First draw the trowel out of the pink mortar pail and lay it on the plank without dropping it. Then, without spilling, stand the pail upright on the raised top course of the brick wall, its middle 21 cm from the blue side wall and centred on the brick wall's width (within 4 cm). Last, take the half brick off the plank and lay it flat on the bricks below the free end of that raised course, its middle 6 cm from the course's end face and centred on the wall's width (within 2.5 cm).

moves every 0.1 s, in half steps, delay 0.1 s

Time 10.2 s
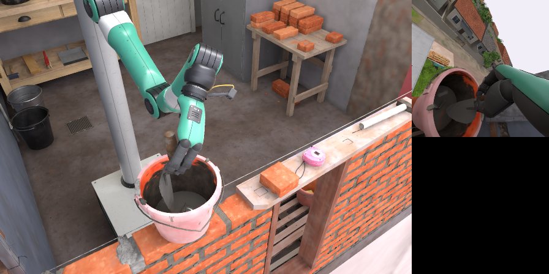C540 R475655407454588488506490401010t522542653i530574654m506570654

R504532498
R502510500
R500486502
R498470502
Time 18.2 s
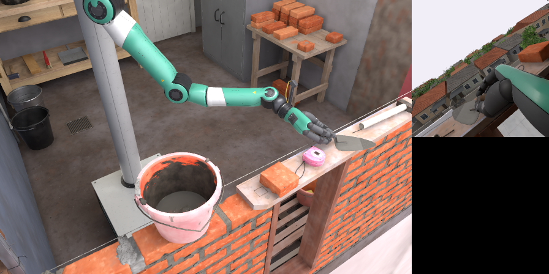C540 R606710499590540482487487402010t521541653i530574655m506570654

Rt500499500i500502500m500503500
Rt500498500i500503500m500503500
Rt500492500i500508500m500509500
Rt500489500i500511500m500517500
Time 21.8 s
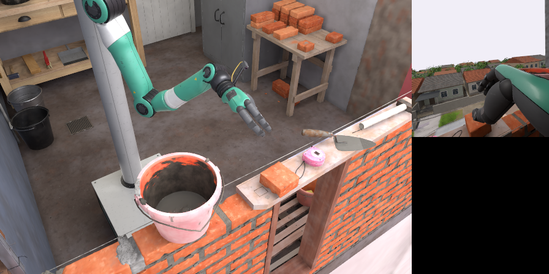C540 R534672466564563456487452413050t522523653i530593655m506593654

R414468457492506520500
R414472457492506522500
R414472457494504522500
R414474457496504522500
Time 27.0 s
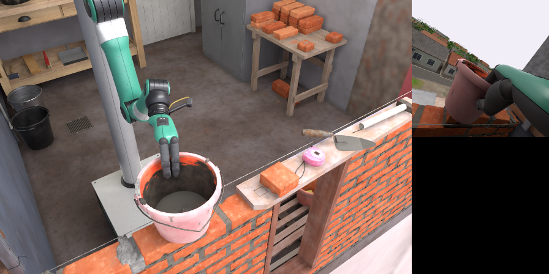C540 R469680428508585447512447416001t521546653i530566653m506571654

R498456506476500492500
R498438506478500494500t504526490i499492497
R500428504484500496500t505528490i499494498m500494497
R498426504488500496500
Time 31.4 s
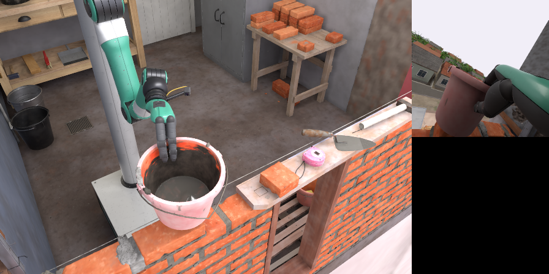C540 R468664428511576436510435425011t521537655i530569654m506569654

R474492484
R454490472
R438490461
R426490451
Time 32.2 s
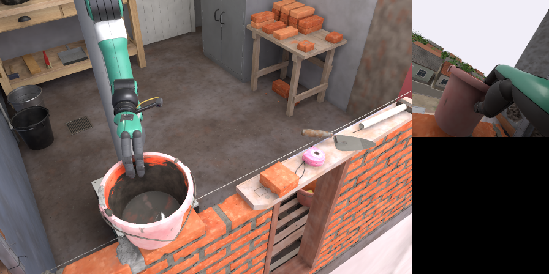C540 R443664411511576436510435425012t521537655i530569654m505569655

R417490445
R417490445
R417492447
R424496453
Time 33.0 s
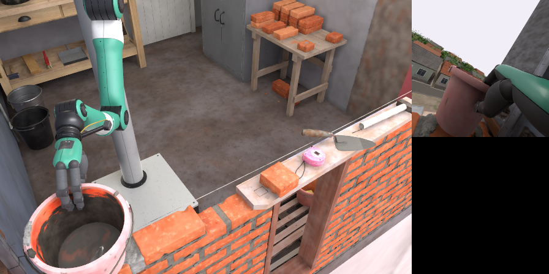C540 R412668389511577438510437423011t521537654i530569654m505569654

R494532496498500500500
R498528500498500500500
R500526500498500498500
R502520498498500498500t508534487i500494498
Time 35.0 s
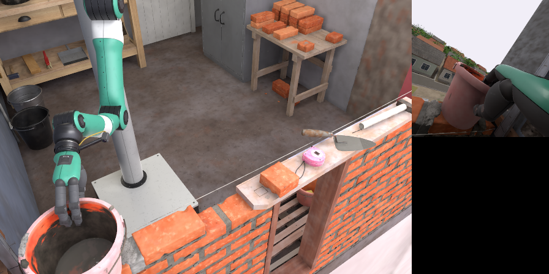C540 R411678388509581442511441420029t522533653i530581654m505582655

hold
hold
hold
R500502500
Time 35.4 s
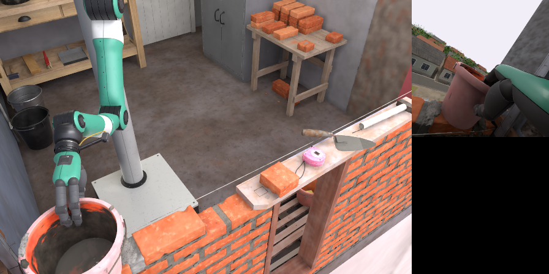C540 R411678388509581442511441420029t521533653i530582655m506583655

hold
hold
hold
R500482504t500495500i500505500m500505500
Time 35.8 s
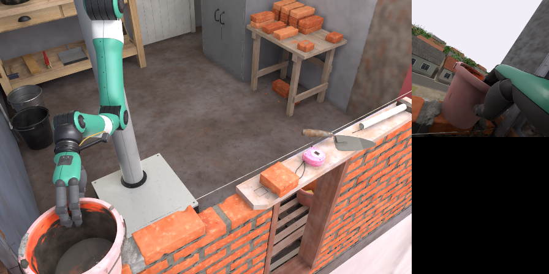C540 R411678388509581442511441420029t521533653i530582655m506583655

R498464508t500498500i500503500m500502500
R496448510t500493500i500507500m500507500
R498436514t500490500i500511500m500510500
R506420520t500485500i500515500m500515500
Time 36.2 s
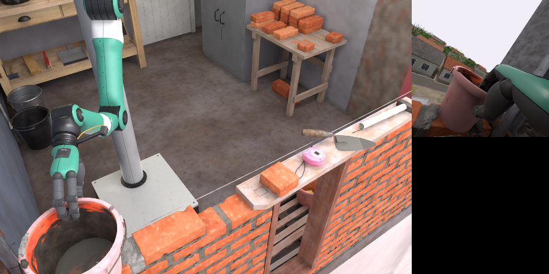C540 R410670390509581442511441420039t521528653i530587655m506588655

R520418528498500502500t500483500i500517500m500517500
R554454535494498506500t500482500i500518500m500518500
R584498539490498508500t500481500i500518500m500518500
R598522541490498510500t501484500i500515500m500516500
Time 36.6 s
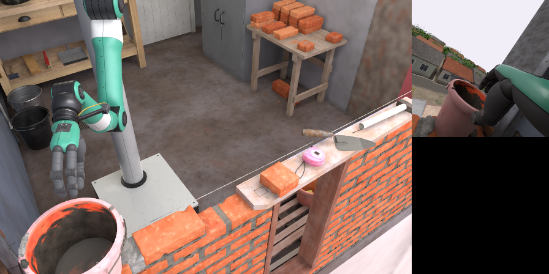C540 R416657395508580440513440421075t521511654i530606655m506606655

R598528541490498510500t500489500i500510500
R598532539490496508500
R598530539490496508500
R598530539490498510500
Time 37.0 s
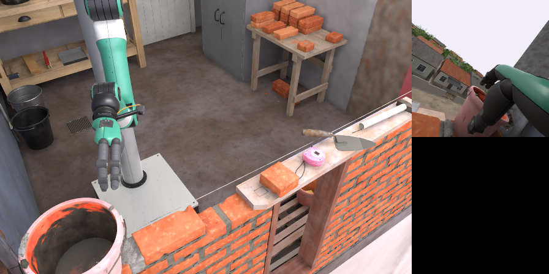C540 R437662404503575434518435427107t521494654i530622655m506622655

R598530539492498510500
R598530539494496510500
R598530539496496510500
R598528539498496512500
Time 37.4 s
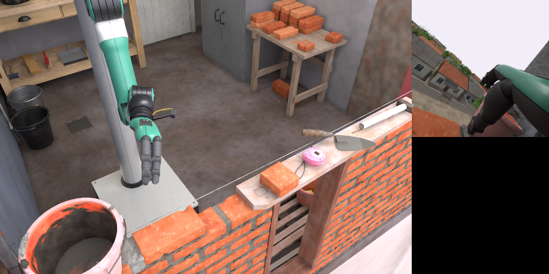C540 R459668413498571429525432431108t521494654i530622655m506622655

R598528539502496514500
R598528537504496516500
R598526537506496518500
R598526537508496518500
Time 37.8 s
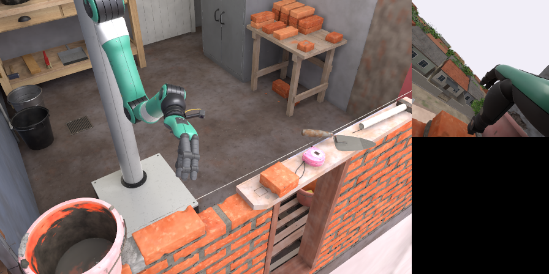C540 R483676422491571430535436431108t521494654i530622655m506622655

R598526537510496520500
R598526537514496522500
R600526537516496522500
R600526535518496522500
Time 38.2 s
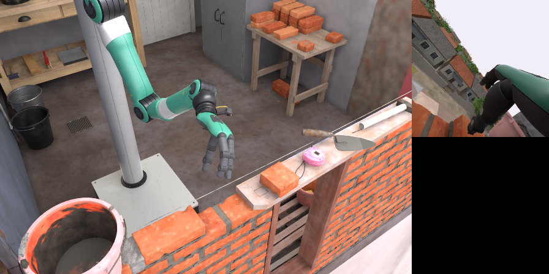C540 R502681430482574435545447428108t521494654i530622655m506622655

R600526535520496524500
R600526535522496526500
R600526537524496526500
R600526537522496526500
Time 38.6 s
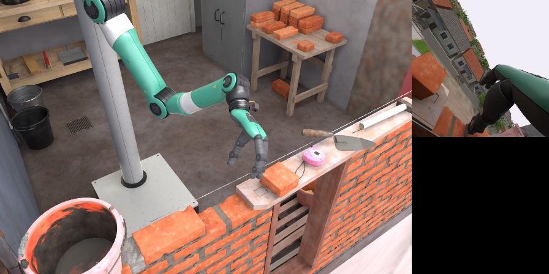C540 R527688439467578447556471422108t521494654i530622655m506622655

R600526535522498526500
R596524533522498524500
R590524531520496522500
R568518525516496516500
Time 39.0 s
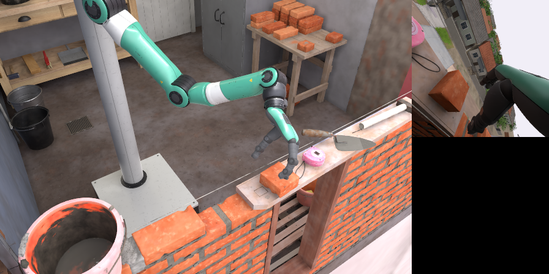C540 R548694447451577459560496420108t521494654i530622655m506622655

R544512516510498508500
R520508506506498502500
R506504502
hold
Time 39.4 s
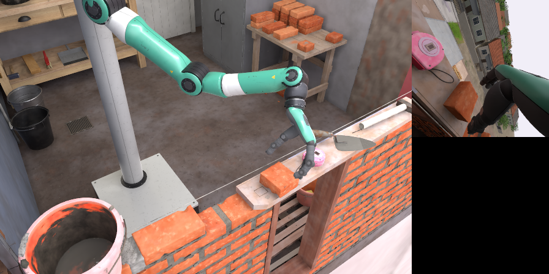C540 R556696451446576464561505421108t521494654i530622655m506622655

hold
R498516498t500501500m500498500
R494532496t500503500i500497500m500497500
R490550492
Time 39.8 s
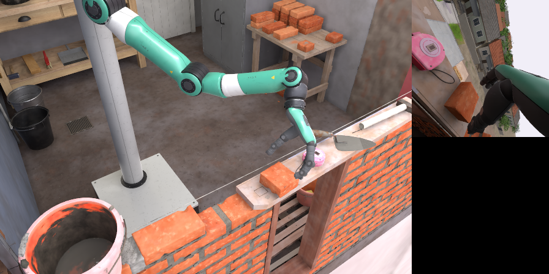C540 R556698450447577464561505421107t521494654i530622655m506622655

R490558490
R490554492t500503501m500499500
R494536496t500500499
R496518498t500502500
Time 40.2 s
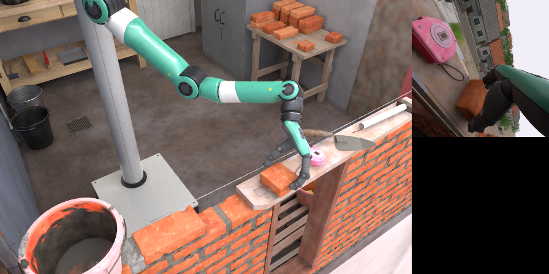C540 R554710449447577464561505421101t521498654i530619655m506619655

Rt500507501i500496501m500498500
R500500500t500513502i500492501m500495500
Rt500500499i500503499m500498499
Rt500494499m500495500
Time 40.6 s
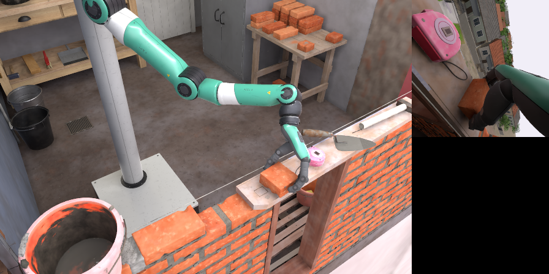C540 R554712449447577464561505421094t521503655i530616656m506617655

R500500500t501494499i500503499m499500500
Rt501507501i500493501m500495500
Rt501520501i500486502m500493500
Rt501526500i499483501m500490499
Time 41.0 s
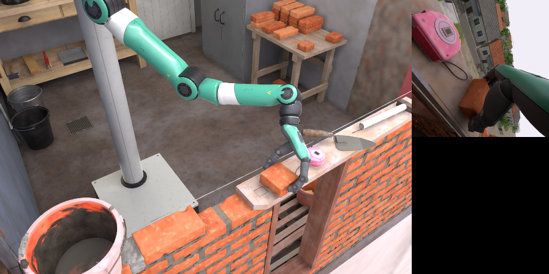C540 R554712449447577464561505421097t521499654i530619655m506615655

hold
Rt500522499i500486500m500490499
hold
Rt500522500
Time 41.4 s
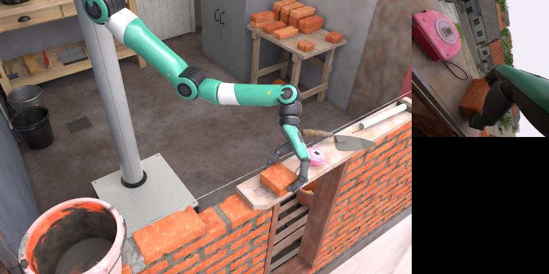C540 R554712449447577464561505421089t522505654i530614655m505613654

hold
hold
R500496500
R498486498
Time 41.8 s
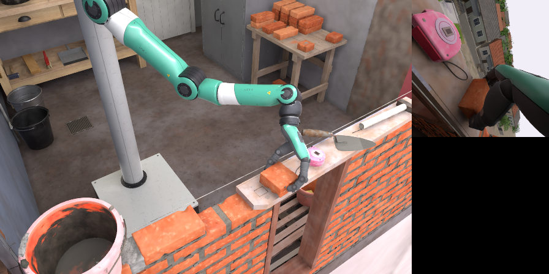C540 R554712449447577464561505421089t522504654i530614655m506613654

R494476496
R494468496
R498466498
R500476500
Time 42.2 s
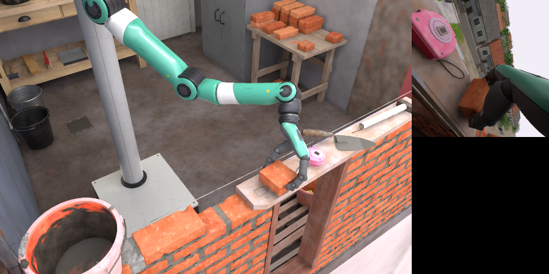C540 R552708448447577464561505421089t523504654i530614655m506613654

R500488500
hold
hold
hold
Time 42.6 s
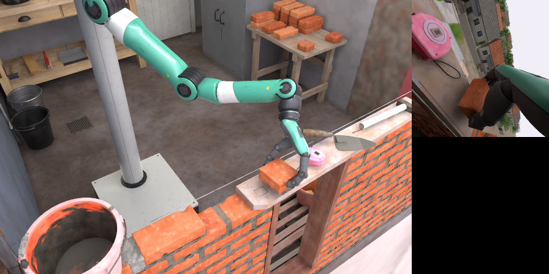C540 R552706448447577464561505421089t523504654i530614655m506613654

hold
Rt498522500
hold
R498496498
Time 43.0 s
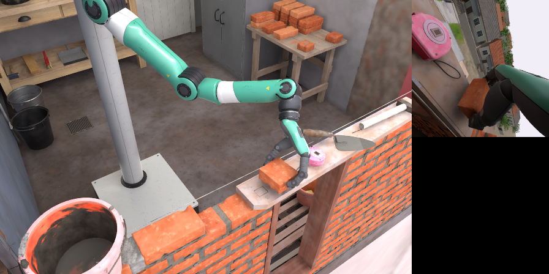C540 R552706448447577464561505421089t523504654i530614655m506613654

R484496492500502500500
R466496482
R444496471500502500500
R426496461500504500500
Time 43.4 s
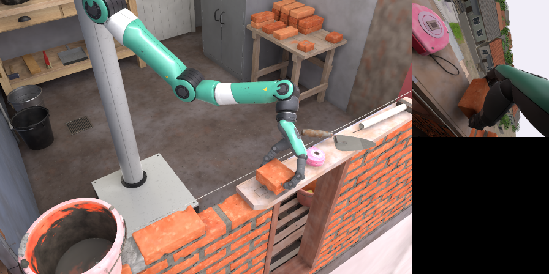C540 R547706445447577464561505421089t523504654i530614655m506613654

R414498455
R410498453500504502500
R410496453
R412496455498504502500
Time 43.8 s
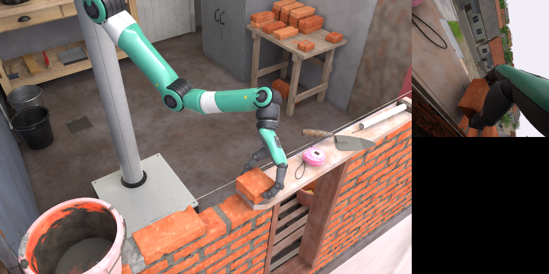C540 R530706436446577466559505419089t523504654i530614655m506613654

R410498455498506500500
R414500455t497522500m500490500
R428508461500504502500
R444520471
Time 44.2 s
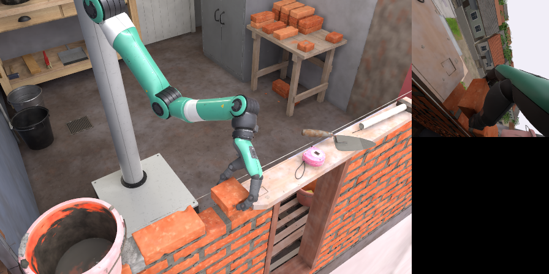C540 R508707425445577467556505417089t522504654i530614655m506613654

R464534480
R478540488
R488538494
R494530498t501524499i499485500m500489499
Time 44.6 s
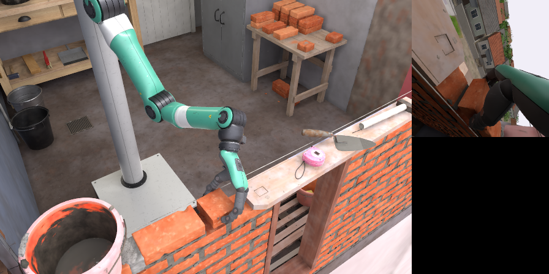C540 R501714421444576468555505417089t522504654i530614655m506613655

R500512500
R502500500
hold
hold
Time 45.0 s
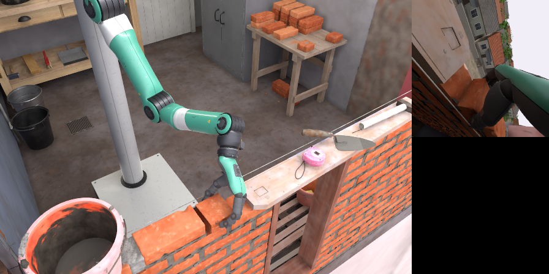C540 R500718421444576467555505417088t523504654i530613655m506613654

hold
R498502500i499485500m500489499
Rt499516501i499491501m500494500
Rt499501501i500501501m500502501
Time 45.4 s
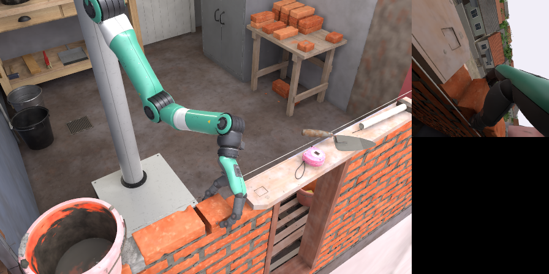C540 R500718420444576467555505417088t522504654i530613655m506613654

Rt499492500i500506500m500507500
Rt499491499i500507499m500508499
Rt499491499i500506499
R500496500t500496499i500502500m500502500
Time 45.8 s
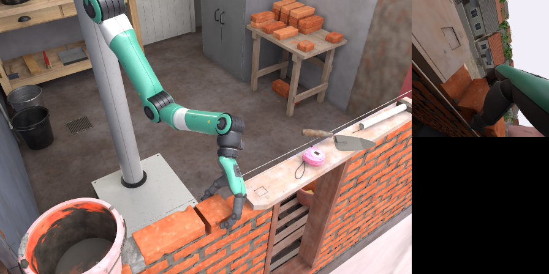C540 R500718420444576467555505417100t521498654i530619655m506619655

R504482502t500499500
R506464504t500501500i500499500
R514442508t500501500
R522424510
